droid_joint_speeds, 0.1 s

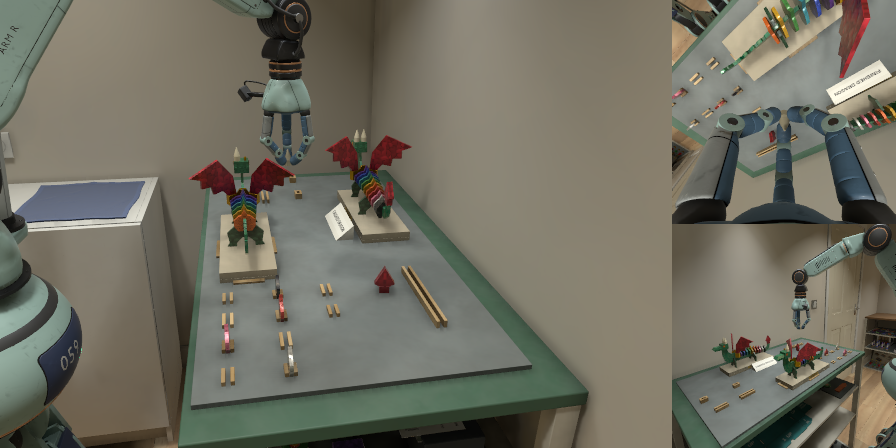R joints -31 23 90 -3 62 2, 450 263 231, 0 0 -100, 87 50 0, 9, tips 0 -13 146, 12 6 146, -10 6 146. Torso joints 310. Base. Camera 425 -735 514, 11 91 -39, 99 -11 1

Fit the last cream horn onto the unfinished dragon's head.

[-0.47, 0.12, -0.16, -0.08, 0.07, -0.18, 1.00, 0.000, 0.000, 0.000, 0.000, 0.000, 0.000, 0.000, 0.000, 0.000, 0.000, 0.000, 0.000, 0.00]
